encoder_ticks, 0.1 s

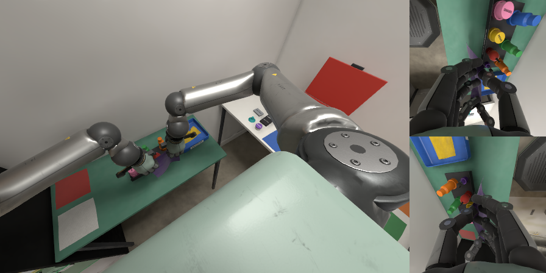R joints 75 38 -92 116 -73 -28 -16, 481 -101 203, 26 13 -96, -97 4 -26, 0, tips 0 -8 145, 23 -1 145, 0 8 149, -23 -4 145. L joints 71 21 -87 107 -81 -33 -7, 477 12 199, 26 -14 -96, 97 4 26, 0, tips 0 8 145, 23 -1 145, 0 -9 148, -23 0 145. Torso joints 872. Base. Camera 112 -34 808, 48 -32 -82, -55 -83 0
2901,2481,1005,3371,1219,1727,1869,0,0,-8,145,23,-1,145,0,8,149,-23,-4,145,2852,2289,1060,3270,1121,1677,1968,0,0,8,145,23,-1,145,0,-9,148,-23,0,145,872,0,0,2048

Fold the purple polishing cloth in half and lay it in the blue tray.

2899,2489,1006,3367,1227,1730,1856,0,0,2,141,23,-2,144,0,-2,144,-23,-4,145,2853,2279,1059,3258,1121,1679,1967,0,0,-1,141,23,0,144,0,0,145,-23,0,145,872,15,-32,2049
